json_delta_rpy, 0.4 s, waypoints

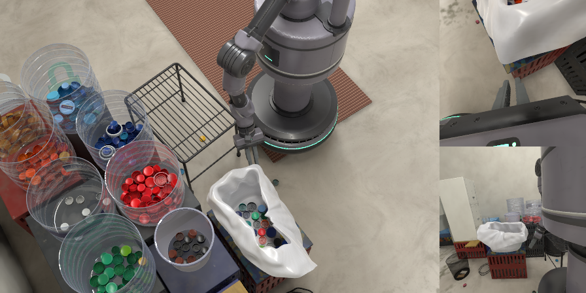R 341 189 342, 12 47 -88, 97 -26 0, 14. Camera 875 903 2199, -22 -41 -89, -83 56 -5

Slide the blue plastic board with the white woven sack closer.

{"arm": {"position": {"x": 0.0, "y": -0.1, "z": -16.0}}}
